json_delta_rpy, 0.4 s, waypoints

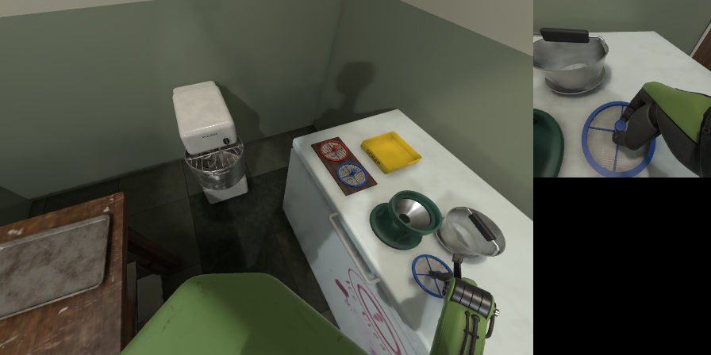R 523 -334 25, 34 29 -90, 40 -91 -14, 5, tips 16 34 124, 16 61 125, 7 45 63, -10 43 56. Base. Camera 107 43 735, 45 34 -83, 60 -80 0

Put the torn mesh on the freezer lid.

{"arm": {"position": {"x": -0.1, "y": -0.5, "z": 0.5}, "rotation": {"roll": 0.0, "pitch": 0.0, "yaw": -0.7}, "grip": 0.06, "thumb": {"thumb_x": 0.2, "thumb_y": -2.1, "thumb_z": 0.0}, "index": {"index_x": 0.0, "index_y": 2.1, "index_z": 0.0}, "middle": {"middle_x": -0.1, "middle_y": 0.2, "middle_z": 0.3}, "ring": {"ring_x": 0.0, "ring_y": 0.3, "ring_z": 0.5}}, "base": {"forward": -0.1, "left": 0.0, "turn_left": 0.0}}
